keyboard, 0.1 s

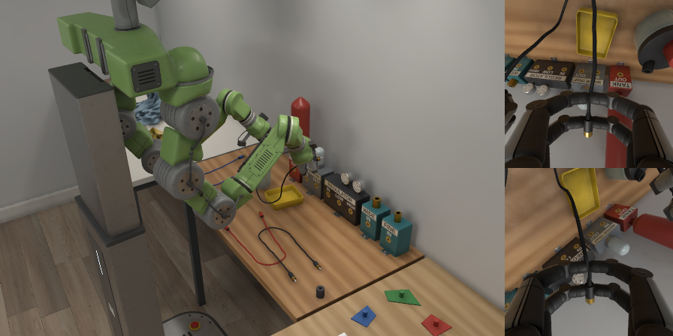R 154 837 1442, 34 77 54, -8 -55 83, 0, tips 19 -7 128, 18 7 129, -18 12 129, -18 -11 128. L 53 836 1567, 62 77 17, -43 16 89, 0, tips 19 7 129, 18 -6 130, -18 -11 129, -18 11 128. Base. Camera 1061, -2 51 86, 100 5 0

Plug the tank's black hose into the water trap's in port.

B 2 1 -0.1
